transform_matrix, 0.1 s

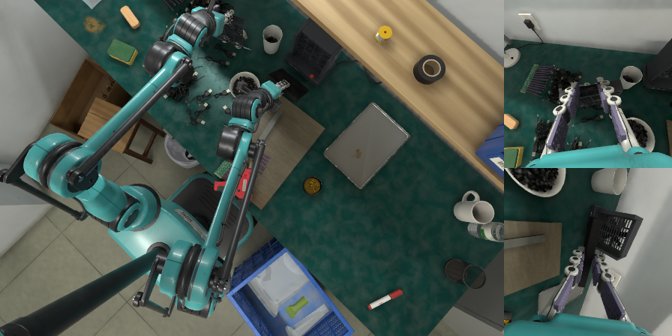R 674 85 186, 69 3 -73, 73 4 69, 14. L 697 375 252, 65 30 -69, 42 -91 0, 34. Camera 341 -92 1099, 8 7 -99, 70 -72 0
right matrix: -0.052 0.725 0.687 0.674 0.999 0.040 0.033 0.085 -0.003 0.688 -0.726 0.186; gripper: 0.014
left matrix: 0.631 0.418 0.654 0.697 0.290 -0.909 0.301 0.375 0.720 0.000 -0.694 0.252; gripper: 0.034

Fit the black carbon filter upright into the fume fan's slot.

right matrix: -0.060 0.758 0.649 0.722 0.998 0.047 0.039 0.106 -0.001 0.650 -0.760 0.175; gripper: 0.000
left matrix: 0.631 0.417 0.654 0.697 0.289 -0.909 0.301 0.375 0.720 -0.001 -0.694 0.252; gripper: 0.000
